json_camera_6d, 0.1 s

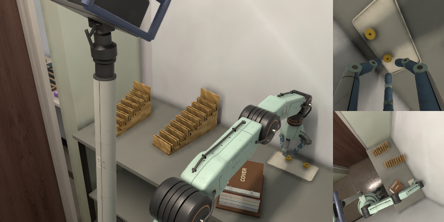R 520 167 1431, 5 82 58, -99 -5 15, 36, tips 0 -26 146, 22 13 147, -23 13 147. Base. Camera 949, 0 -85 -53
{"arm": {"position": [0.520, 0.167, 1.431], "rotation": [-0.151, 0.577, -0.803, -0.987, -0.049, 0.150], "gripper": 0.036, "thumb": [0.000, -0.026, 0.146], "index": [0.022, 0.013, 0.147], "middle": [-0.023, 0.013, 0.147]}, "base": [0.000, 0.000, 0.000]}

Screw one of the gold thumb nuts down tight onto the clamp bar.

{"arm": {"position": [0.521, 0.168, 1.431], "rotation": [-0.150, 0.580, -0.801, -0.987, -0.043, 0.153], "gripper": 0.036, "thumb": [0.000, -0.026, 0.147], "index": [0.022, 0.012, 0.146], "middle": [-0.023, 0.013, 0.147]}, "base": [0.000, 0.000, 0.000]}
